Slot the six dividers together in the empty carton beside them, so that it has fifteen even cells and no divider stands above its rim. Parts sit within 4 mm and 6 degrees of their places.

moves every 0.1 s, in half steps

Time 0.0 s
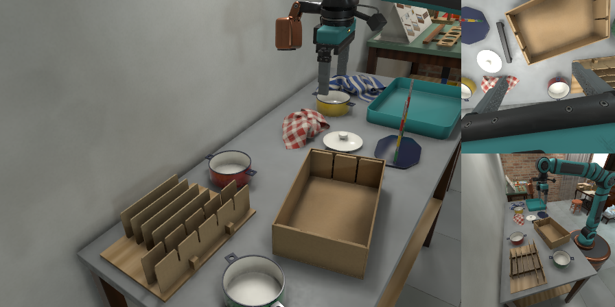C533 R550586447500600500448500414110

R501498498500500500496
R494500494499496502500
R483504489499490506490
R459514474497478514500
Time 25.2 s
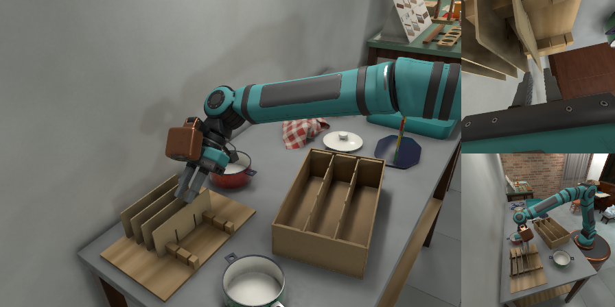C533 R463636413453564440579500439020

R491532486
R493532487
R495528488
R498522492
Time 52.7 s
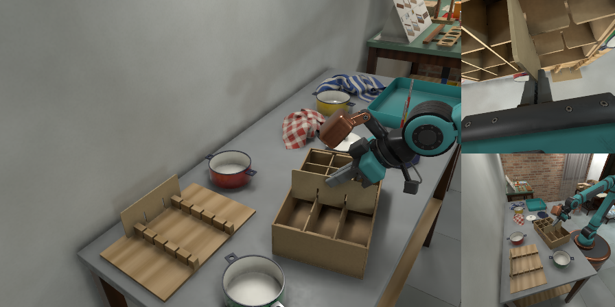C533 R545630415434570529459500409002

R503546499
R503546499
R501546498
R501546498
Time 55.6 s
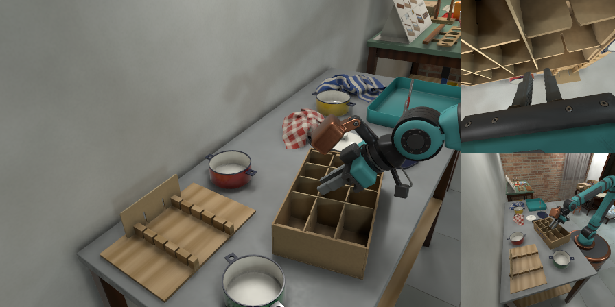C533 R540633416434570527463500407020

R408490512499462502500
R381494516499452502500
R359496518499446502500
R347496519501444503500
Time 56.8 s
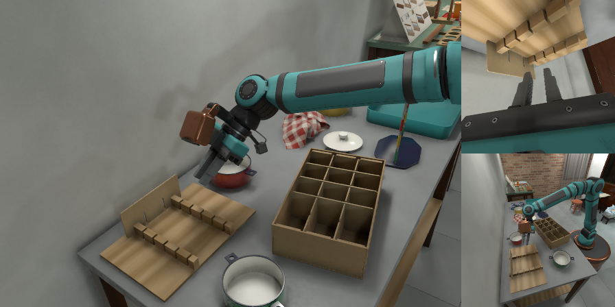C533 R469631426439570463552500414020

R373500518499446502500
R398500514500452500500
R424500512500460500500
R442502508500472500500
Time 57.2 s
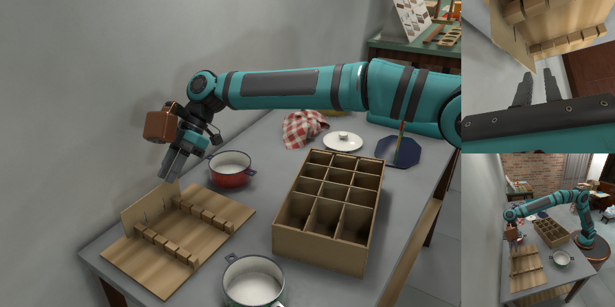C533 R451632429450570448572500431020

R453508507499482502500
R463516505
R475518505
hold
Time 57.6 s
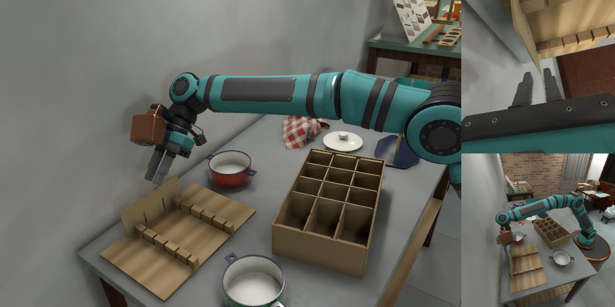C533 R443634430456569443579500439020

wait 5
R503496499
hold
hold
R499502497
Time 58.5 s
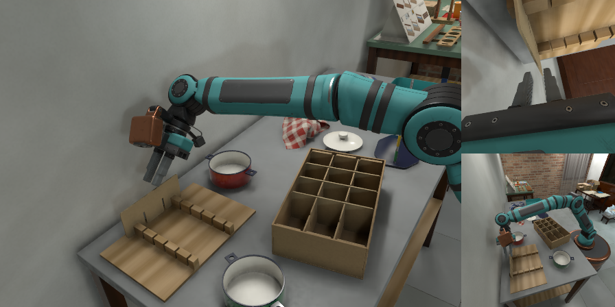C533 R442635430456569443579500439020

R497512494
R495524488
R492530485
R494530486
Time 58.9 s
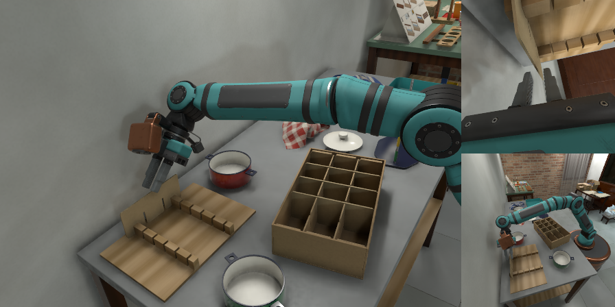C533 R440639428456569443579500439020

R495528488
R497522494
R497518494
hold
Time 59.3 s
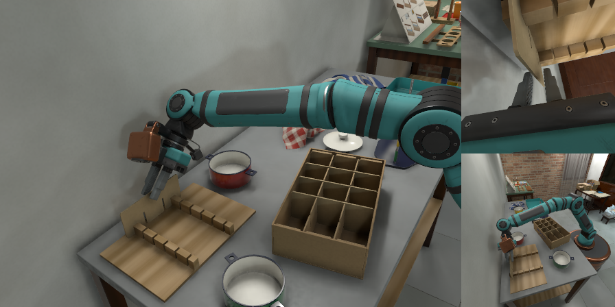C533 R439644427456569443579500439020

hold
hold
R503498499500500500480
hold
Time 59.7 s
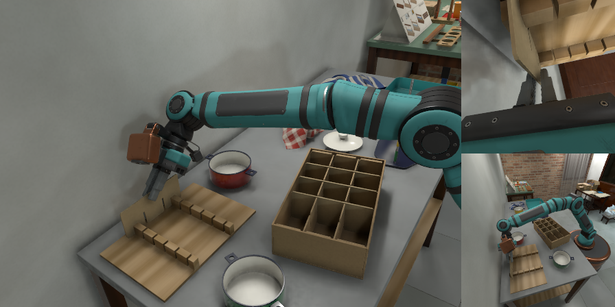C533 R439644427456569443579500439011

hold
hold
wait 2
R502484501
R502466501
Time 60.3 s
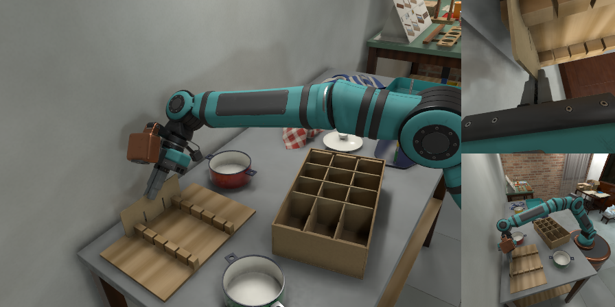C533 R439643427456569443579500439002

R503438499
R504414497
R511392497
R519384494
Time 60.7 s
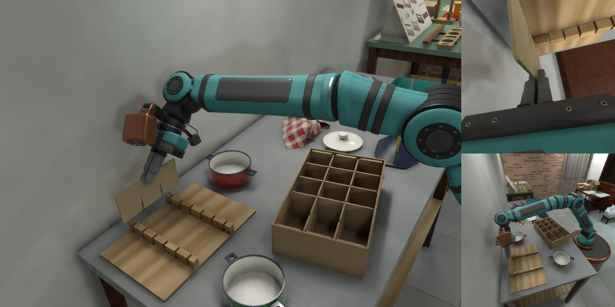C533 R440629427456569443579500439002

R530402491500504500500
R541432488500508500500
R554462483500522500500
R571478481500534500500
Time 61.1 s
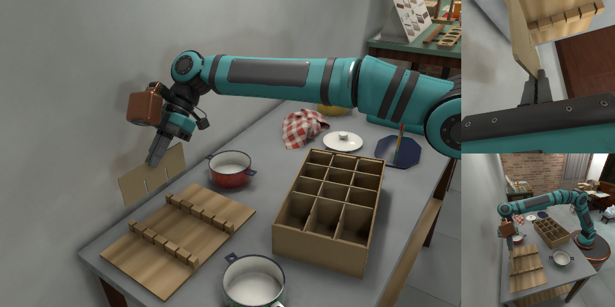C533 R445619425453569445576500435002

R595486475500544500500
R613492471502550501500
R631496467502554501500
R642498462502556501500
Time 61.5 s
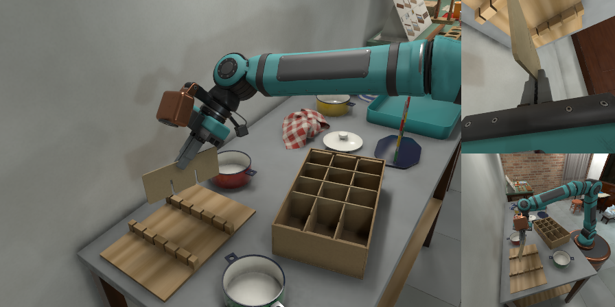C533 R462617420440569460555500417002

R649498462501558498500
R652498461501558498500
R654500462501560498500
R654500462500558500500
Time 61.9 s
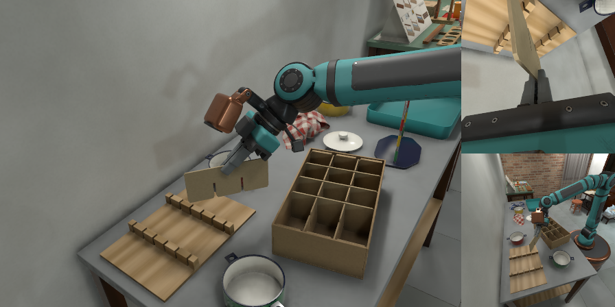C533 R491618413429569486520500402002

R656498463500558500500
R656498463500558500500
R651498463501556498500
R643498465501554498500
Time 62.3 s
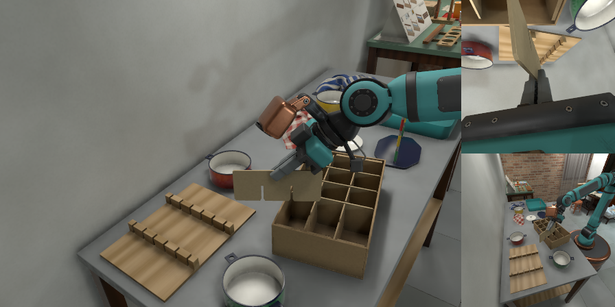C533 R516618407428569510487500401002

R619498472501552498500
R592500481500548500500
R568502486500538500500
R559506486500524500500
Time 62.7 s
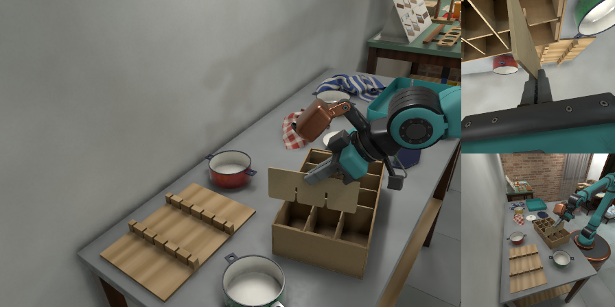C533 R531618403433569526463500407002

R550512486
R541518488
R524516493
R513510498
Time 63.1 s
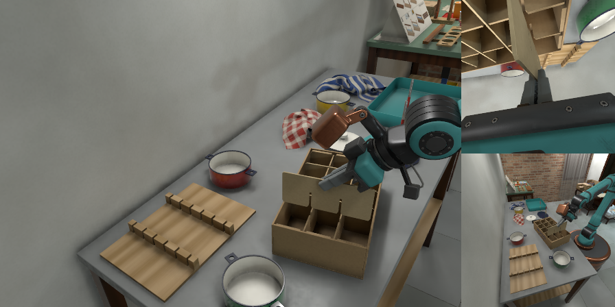C533 R538621401434569530459500409002

R505504498
hold
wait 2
R501502498
R501508498
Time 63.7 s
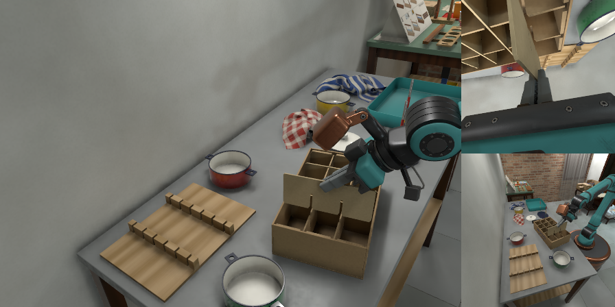C533 R538621401434569530459500409002

R501516498
R503520499
R503524499
R503526499
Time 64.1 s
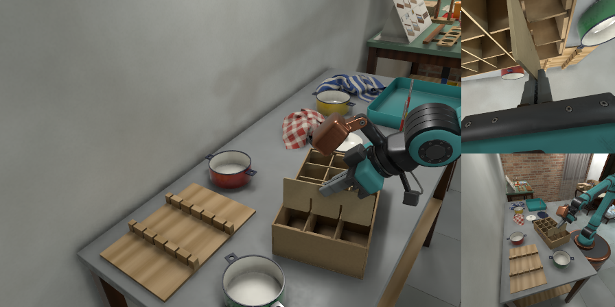C533 R538625401434569530459500409002

R501534498
R501540498
R501546498
R503550499
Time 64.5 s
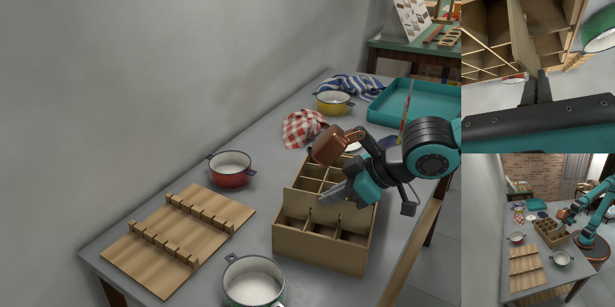C533 R538632401434569530459500409002

R503550499
R503550499
R503546499
R501540498
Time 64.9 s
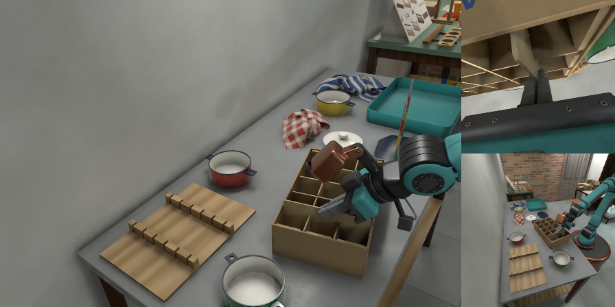C533 R538640401434569530459500409002

R501530498
R500520500
R502510501
hold
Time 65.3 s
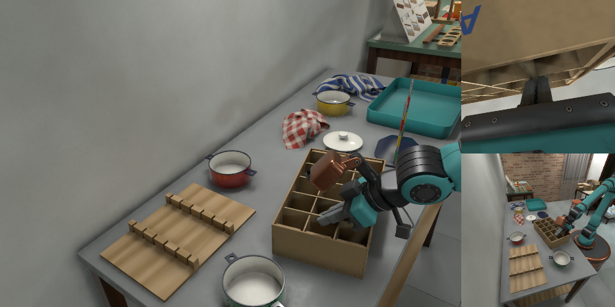C533 R538645401434569530459500409002

R503500499
hold
hold
hold
R501498498500500500518
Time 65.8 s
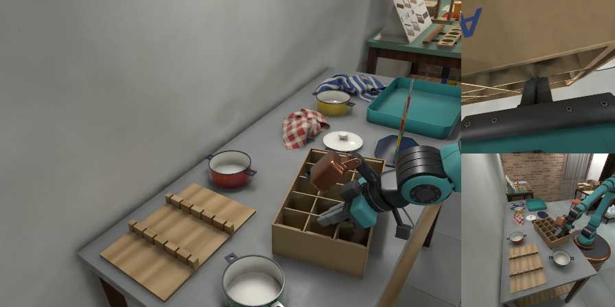C533 R538645401434569530459500409004

hold
hold
hold
R503496499
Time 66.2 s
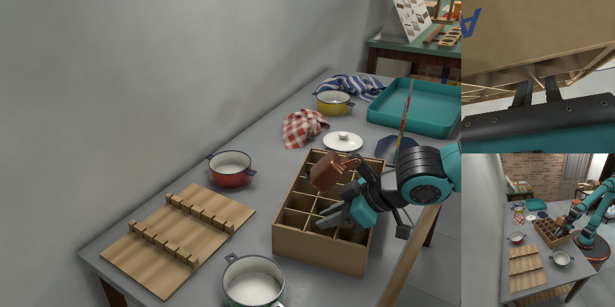C533 R538645401434569530459500409020

R503488499
R503474499
R503452499
R505430498500500500515
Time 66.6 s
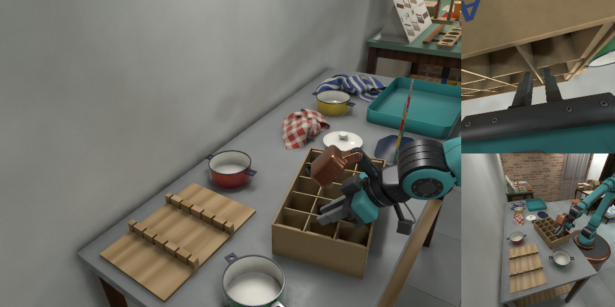C533 R538640401434569530459500409021

R514414494
R530406486500500500540
R553404476499500502540
R571408468499500502540
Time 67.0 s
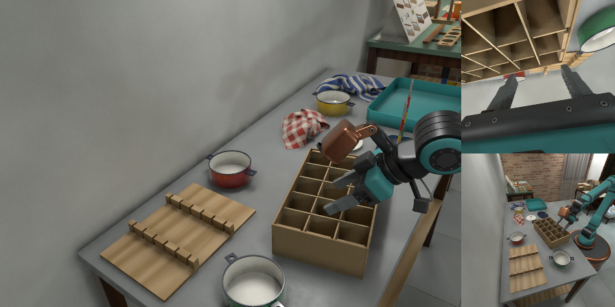C533 R544625398434569529459500409085

R577416466500500500526
R571430468500500500515
R553448476
R538464484
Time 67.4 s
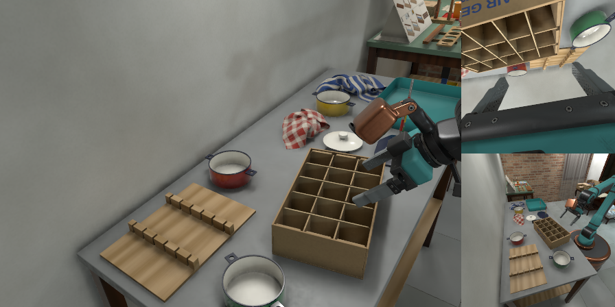C533 R555614393434569529459500409110

R520480492
R509490496
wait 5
R500500500
hold
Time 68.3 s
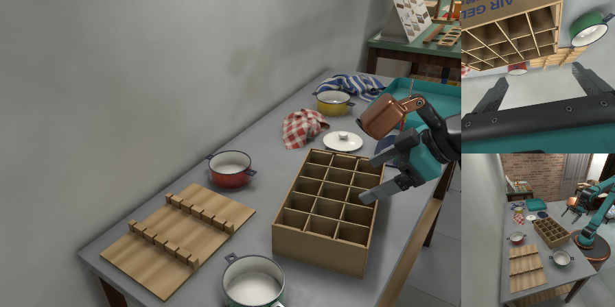C533 R556613393434569529459500409110

hold
hold
hold
hold
